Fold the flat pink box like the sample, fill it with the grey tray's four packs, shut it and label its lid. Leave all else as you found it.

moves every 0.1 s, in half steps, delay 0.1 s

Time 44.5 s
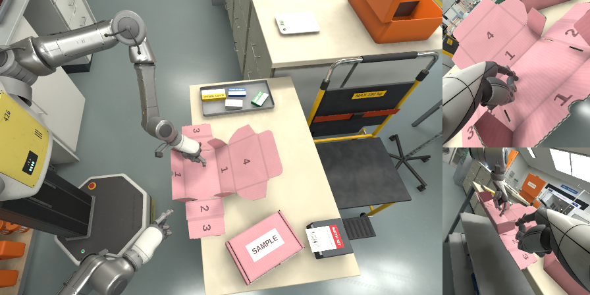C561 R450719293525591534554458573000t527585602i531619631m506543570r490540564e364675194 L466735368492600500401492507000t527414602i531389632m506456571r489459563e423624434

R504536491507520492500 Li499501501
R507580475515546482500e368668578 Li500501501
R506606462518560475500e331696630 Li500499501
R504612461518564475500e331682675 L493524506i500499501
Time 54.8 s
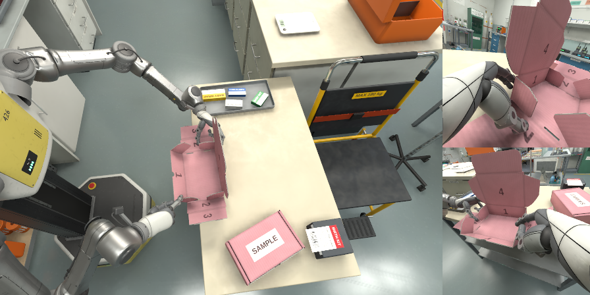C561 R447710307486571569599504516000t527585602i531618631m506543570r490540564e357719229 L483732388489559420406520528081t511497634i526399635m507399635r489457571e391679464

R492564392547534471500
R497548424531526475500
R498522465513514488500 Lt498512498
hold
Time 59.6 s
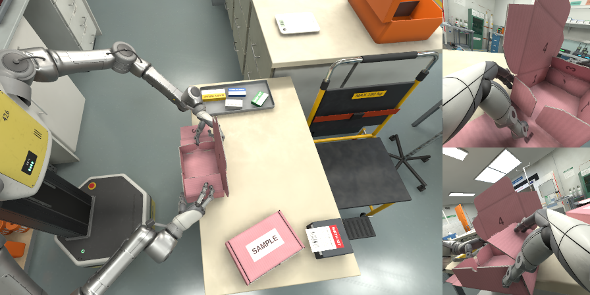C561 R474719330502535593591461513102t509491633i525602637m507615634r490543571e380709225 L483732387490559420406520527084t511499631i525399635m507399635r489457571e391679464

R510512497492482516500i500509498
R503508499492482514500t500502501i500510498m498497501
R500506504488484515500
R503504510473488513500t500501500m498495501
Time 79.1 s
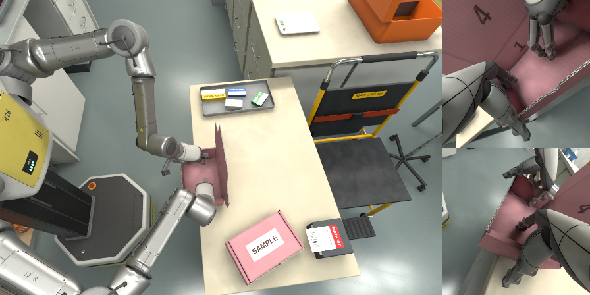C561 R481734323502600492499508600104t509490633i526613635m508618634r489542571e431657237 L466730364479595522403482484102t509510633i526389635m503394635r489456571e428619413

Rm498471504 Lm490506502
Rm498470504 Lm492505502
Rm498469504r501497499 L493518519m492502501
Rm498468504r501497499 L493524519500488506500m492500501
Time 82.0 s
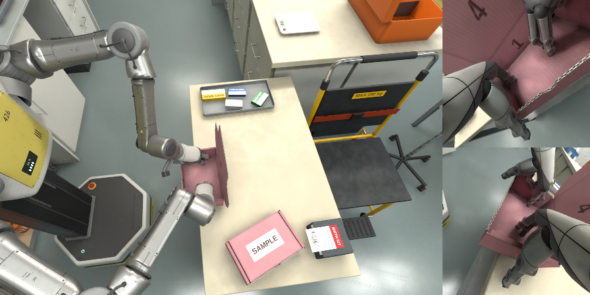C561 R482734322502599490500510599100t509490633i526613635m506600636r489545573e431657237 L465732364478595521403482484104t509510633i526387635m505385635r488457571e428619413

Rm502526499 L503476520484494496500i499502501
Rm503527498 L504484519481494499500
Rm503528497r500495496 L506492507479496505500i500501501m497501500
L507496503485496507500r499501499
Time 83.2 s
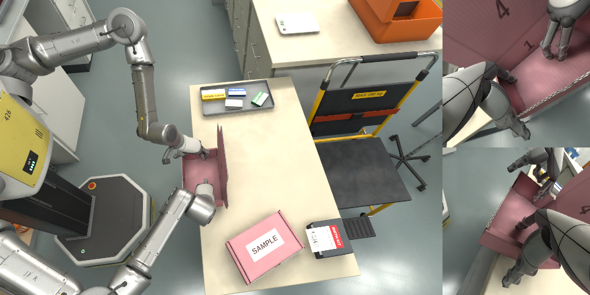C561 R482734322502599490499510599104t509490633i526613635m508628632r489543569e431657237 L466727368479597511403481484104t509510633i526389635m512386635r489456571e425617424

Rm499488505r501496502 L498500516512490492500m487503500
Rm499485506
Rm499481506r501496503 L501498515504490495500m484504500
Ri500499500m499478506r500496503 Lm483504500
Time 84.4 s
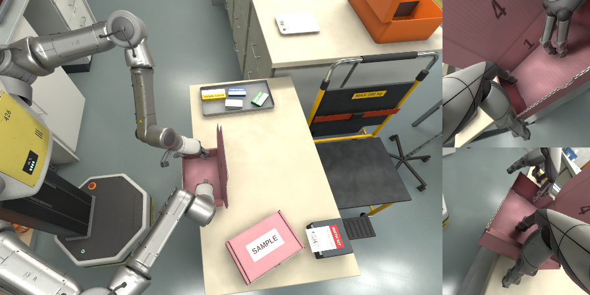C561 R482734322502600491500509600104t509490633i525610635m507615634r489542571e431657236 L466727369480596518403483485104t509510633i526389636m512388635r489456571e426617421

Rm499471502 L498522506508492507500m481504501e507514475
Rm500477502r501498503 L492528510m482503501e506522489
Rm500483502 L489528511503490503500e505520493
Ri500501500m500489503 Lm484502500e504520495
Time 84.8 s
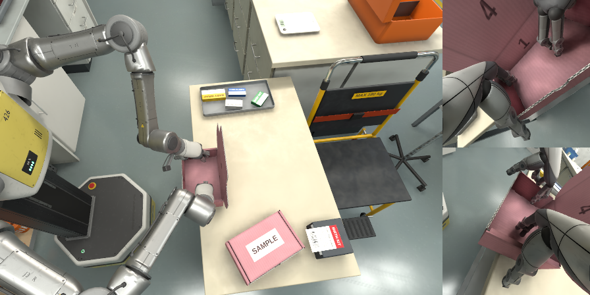C561 R482734322502600490500510600099t509490633i525612635m506598635r489543572e431657237 L466729367478595521403481485104t509510633i526389635m507390635r490456572e427617416

Rm500494504 L491526514m484501500r499501500
Rm500498504r500498502
Rm500501504 Lr499501499
Rm500505504r500498501 Lm483500500
Rm500508503 Lr499501498
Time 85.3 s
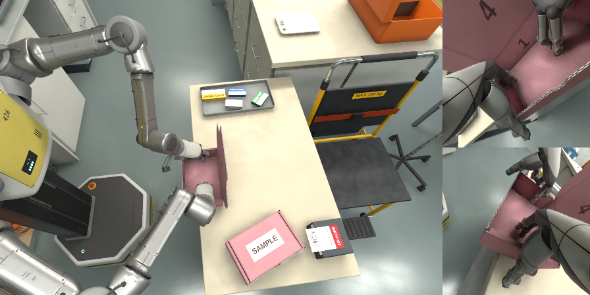C561 R482734322502599490500510600099t509490633i525612635m506597636r489543573e431657237 L466729367479595522403482485104t509510633i526389635m507390635r490456573e427617415

Rm500511503 Lm483499500
Rm500514502r500497500
Rm500517502r500497499 Lm483498500
Rm500519501 Lr499501497
Rm501522501 Lm483497499
Rm501525500 Lm484497499
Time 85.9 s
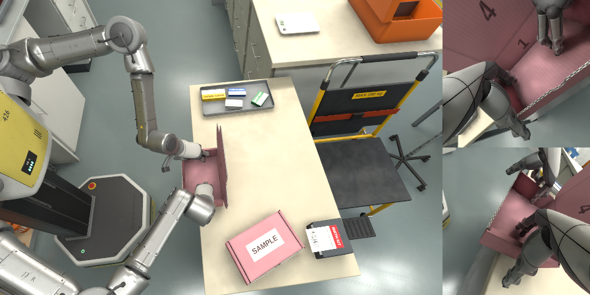C561 R482734321502599490500510599099t509490633i525612635m506599636r489545573e431657237 L466729367479595522403482485104t509510633i526389635m505389636r489457571e427617415

Rm501526499r501495499 Lm485497499
Rm501528499
Rm501529498 Lm486497499
Rm501531497 Lr499499501
Rm501532496r500494498 Lm487497499
Rm501534495 Lm487496499
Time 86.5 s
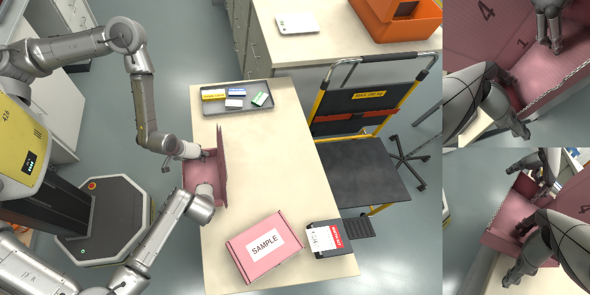C561 R482734321503599489500511599100t509490633i525612635m506600635r489545573e431656237 L466729367479595522403482485104t509510633i526389635m505388636r489457570e427617415

Rm501535495 Lr500499502
Rm502537494r501494497
Rm502538493r501493497 Lm488496498r500499503
Rm502539493
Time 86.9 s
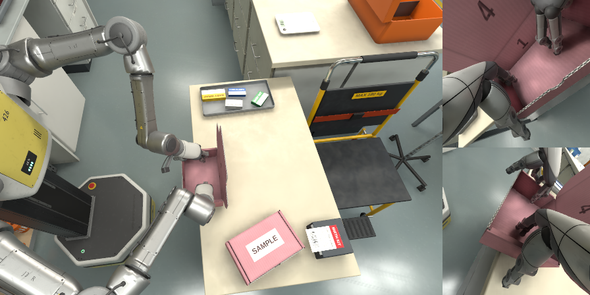C561 R482734321503599488500512599101t509490633i525613635m507603635r489545573e432656237 L466729367478595523403482485104t509510633i526389635m505387636r489457570e427617415

Rm501535493r501493497 Lr500498503
Ri501500500r501493496 Lm489496499
R496534483m500523495
R496516481m500511498r501493497 L498520516494492504500m490497499
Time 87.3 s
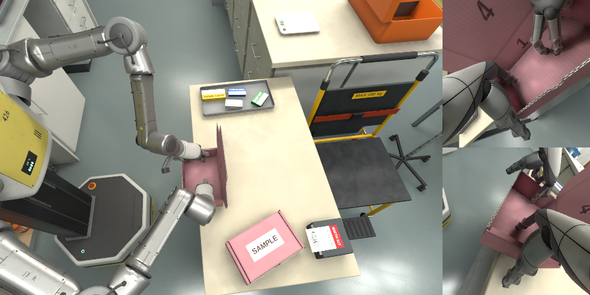C561 R481734322502599489499511599104t509490633i525612635m508638628r489544571e432657238 L466729367478595523403481485104t509510633i526389635m505387635r489457570e427617414

R496494481m499482506 L501516515488496504500
R497456480m499476507 L503512514484500503500m491496499r500497503
R497416480m499479505r500494496e497446475 L502508511484500503500r499497503
R494392476504510501500r500496495e491436467 L503504510484500503500m492496499r499498503
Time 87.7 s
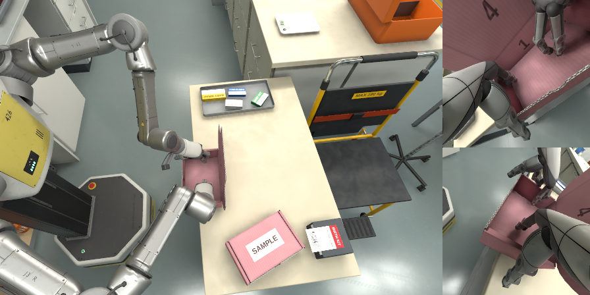C561 R481729320500599485500515599104t509490633i526612635m507618634r490539571e432654237 L467729367480596518402482489104t509510633i526389635m502386635r490456571e427617418

R488394481509516505500i500501500r499503500e481444459 L504502500483502500500m495499499
R490416475515528512500r500506503 L519504507487502499500m499501500
R492442471521538519500r500505503 L535504520m501501500
R490460464526548523500r500503502 L559506537m503501500r500500501
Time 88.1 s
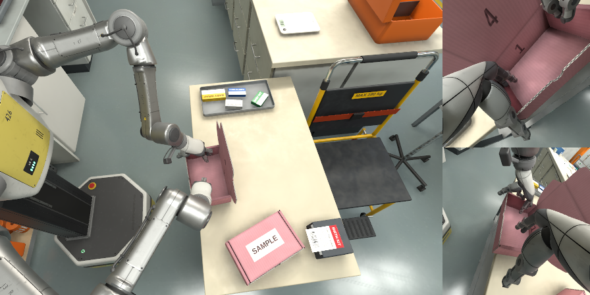C561 R479709315493600494514507599104t509490633i526612635m507613635r490542570e428642227 L470728368481597512402482492104t509510633i526389635m497385635r489456572e425618424

R490466460528554523500 L575506550497500503500m503501500e499510508
R490470460529554526500 L584506555m503501500e502512501
R488474463529554526500 L588506557m503500501r501500501e505524498
R490476470529554524500 L587506559m503500501e505530498
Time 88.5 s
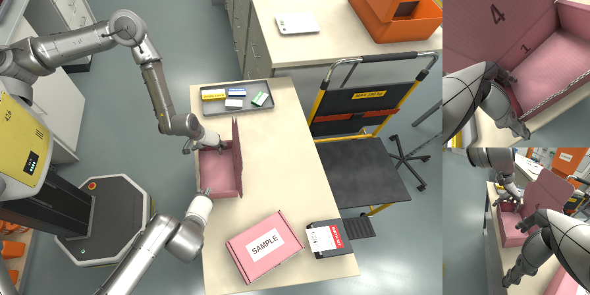C561 R477702307478595520551493586104t509490633i526612635m507613635r489543571e417640215 L487728378480597511402480491104t509510633i526389635m501387635r489456572e425619425

R493480474529556524500 L586506561m503500501e508536490
R493484480531556527500 L581506557m503501500r500499500e508538486
R495490485531558527500 L575506550m504501500
R497494492529556524500 L560504540
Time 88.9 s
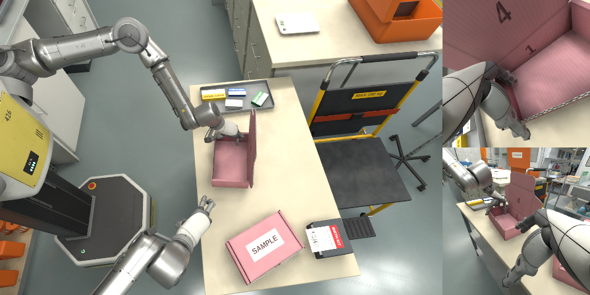C561 R475697303477581554586491551104t509490633i526613635m507613635r489544571e404635203 L507728391479597511402480492104t509510633i526389635m506387636r490456572e427625423

R494496498529554524500 L540500530m501500500r499500500
R492496503526546521500e461576479 L516480515
R492498503521538517500 L497454503
R496498500514524509500 L481426504e489444517
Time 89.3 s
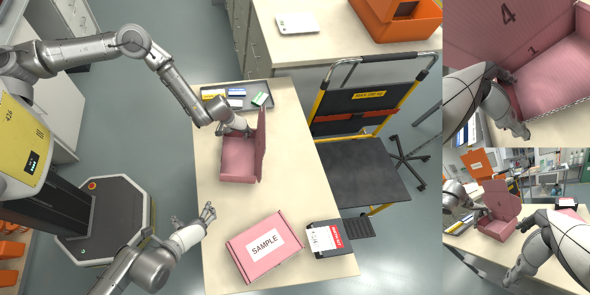C561 R475695303486568572598498521104t509490633i526613635m507613635r489544571e397642199 L512725395479597510402480492104t509510633i526389635m507387636r489456572e427627422

R497498501507510503500 L472412513498500499500e480430529
L449428538e469432554
L423462567497498501500e456446582
L407486587495496502500e446460597
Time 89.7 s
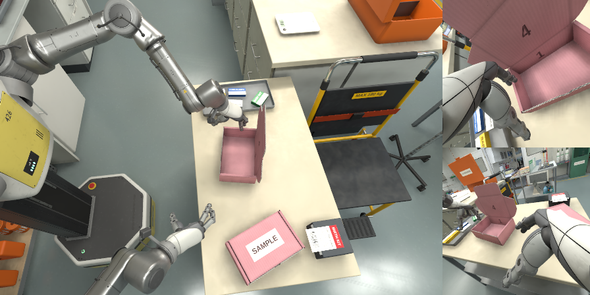C561 R475695303490564576599500514104t509490633i526612635m507613635r489544571e394650198 L504710400480598510402481492104t509510633i526389635m507387636r489456572e422613430

L401494591492496503500e439470599
R497500501 L399496592
L399498592495498502500e421502607
L399498592494498504500e414508602
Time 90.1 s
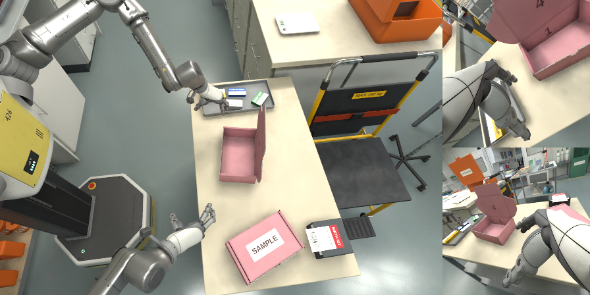C561 R475695303490564576599500514104t509490633i526612635m507613635r489544571e393650198 L484709418479598506403480490104t509510633i526389635m507387636r489456572e409604452

L398498594494496504500
L399498590e402506583
L399498590497498503500e396512578
L399496590494498504500e391510568
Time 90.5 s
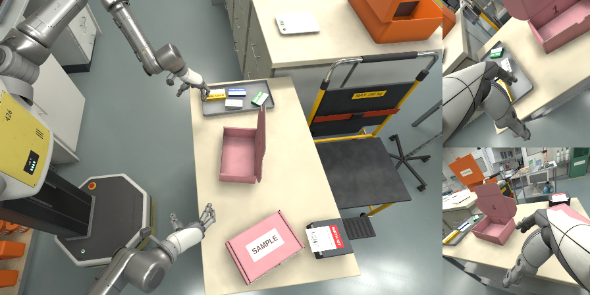C561 R475695303490564576599500514104t509490633i526612635m507613635r489544571e394650198 L463708437478598502403479489104t509510633i526389635m507387636r489456572e388605473

L399498590494496504500e386508559
L401498591495496502500e380512551
L402496589497496503500
L429496563497498503500
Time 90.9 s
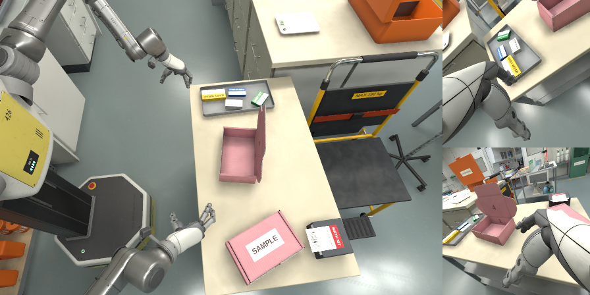C561 R475695303490564576599500514104t509490633i526612635m507613635r489544571e394650198 L442707457477597498404477487104t509510633i526389635m507387636r489456572e362608487

L469498527
hold
hold
hold
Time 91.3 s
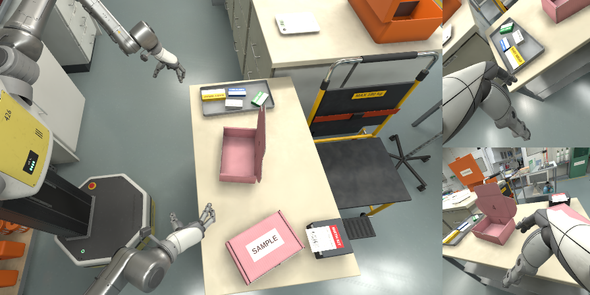C561 R475696303490564576599500514104t509490633i526612635m507613635r489544571e394650198 L436707462476597497404476487104t509510633i526389635m507387636r489456572e350608490

hold
hold
R494496500 L494498500
hold
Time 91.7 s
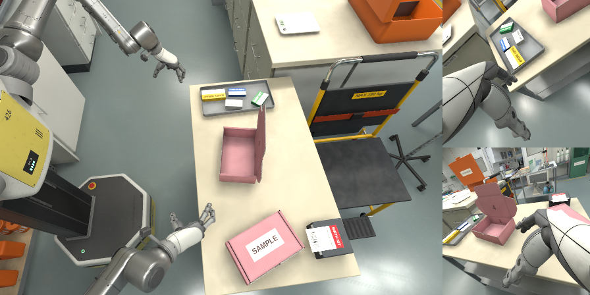C561 R475695303490564576599500514104t509490633i526612635m507613635r489544571e394650198 L435707462476597497404476487104t509510633i526389635m507387636r489456572e350608490

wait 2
Ri499500500
Ri497500500m499486500
Ri494500500m498459490
Ri493500499m499441465
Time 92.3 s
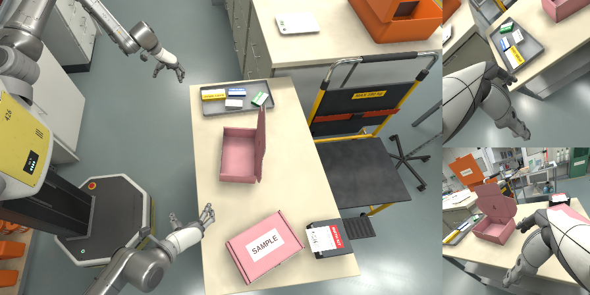C561 R475695303490564576599500514102t509490633i524613635m506604635r489544571e393650198 L435707462476597497404475487104t509510633i526389635m507387636r489456572e350608490

Ri494500499m501452448
Rm502477458
Ri498500500
Rm500499494
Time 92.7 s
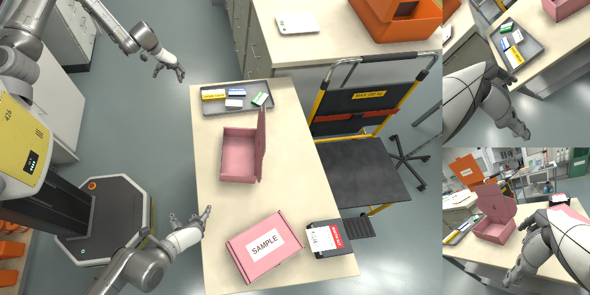C561 R475695303490564576599500514074t509490633i517613634m507548583r489544571e393650198 L435707462476597497404475487104t509510633i526389635m507387636r489456572e350608490

hold
hold
Li499498499m500505500
Li496498499m498527495
Li493498499m498554475
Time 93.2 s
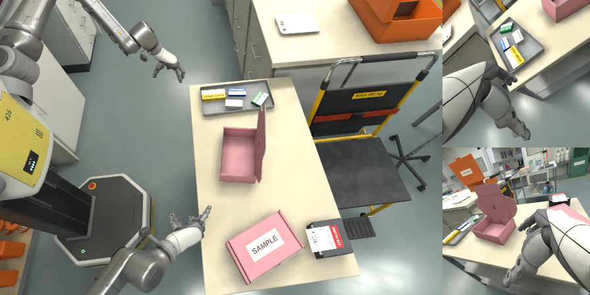C561 R475695303490564576599500514073t509490633i516612634m506547580r489544571e393650198 L435707462476597497404475487104t509510633i525390636m507388636r489456572e350608490

Li493497498m500554455
Lm502534452
Li497498499m502512470
Li499497499
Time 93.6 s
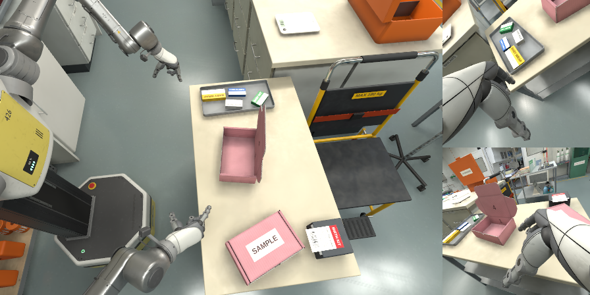C561 R475695303490564576599500514073t509490633i516612634m506547580r489544571e393650198 L435707462476597497404475487072t509510633i517392636m506451587r489456572e350608490

Lm500501497
hold
B503501500
B512503500
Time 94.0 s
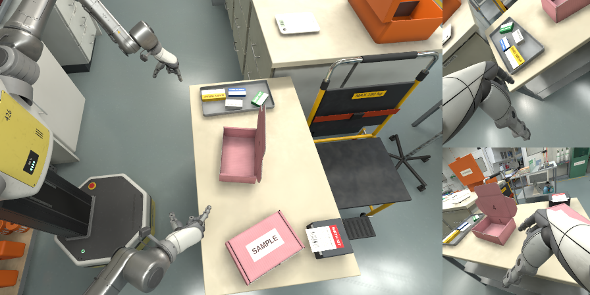C561 R475695303490564576599500514073t509490633i516612634m506547580r489544571e393650198 L435707462476597497404475487073t509510633i516388635m507453581r489456572e350608490

B523505499
B534507498
B543509498
R500500500 B550510498
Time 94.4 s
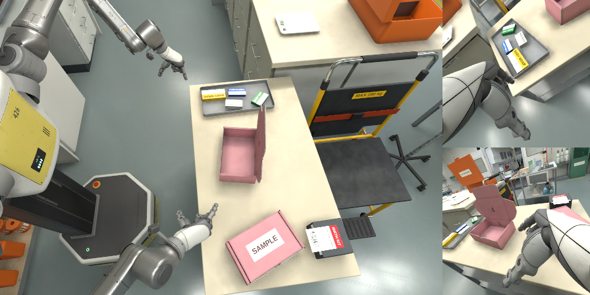C561 R482695306490564576599500513073t509490633i516612634m506547580r489544571e402650201 L443707465476597497404476487073t509510633i516388635m507453580r489456572e359608493

B553511498
B553511497
B551511497
B546509498
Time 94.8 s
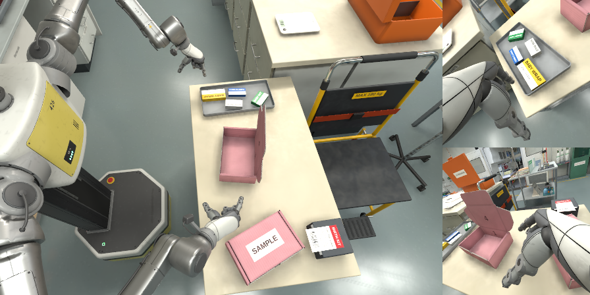C561 R504695312490564576599500513073t509490633i516612634m506547580r489544571e422650208 L466707472476597497404475488073t509510633i516388635m507453580r489456572e381608500

B538508499
L494496498 B527506499
B516503499
hold
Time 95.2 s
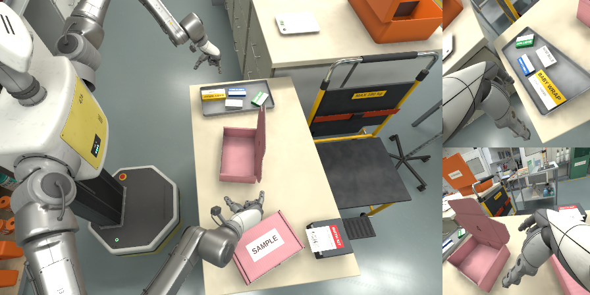C561 R521695317491564576599500512073t509490633i516612634m506547580r489544571e438649213 L484708477475597497404475489073t509510633i516388634m507453580r489456572e399608506

hold
hold
hold
hold
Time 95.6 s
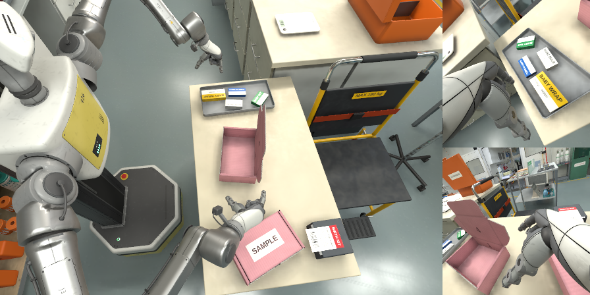C561 R520695317491564576599500512073t509490633i516612634m506547580r489544571e438649213 L483707477476597497404476489073t509510633i516388634m507453580r489456572e399608506

hold
hold
hold
R496498499
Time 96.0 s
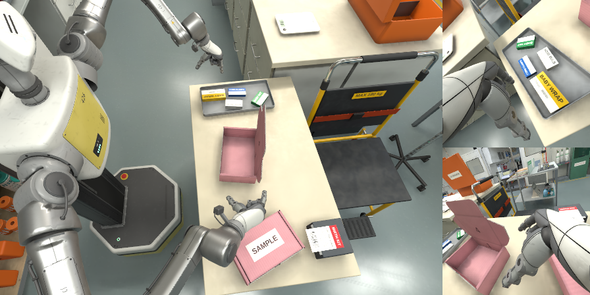C561 R521695317491564576599500512073t509490633i516612634m506547580r489544571e438650213 L484707477476597497404475489073t509510633i516388634m507453580r489456572e399608506

L498498499
hold
hold
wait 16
L499500497500504500500t500499500i500501500
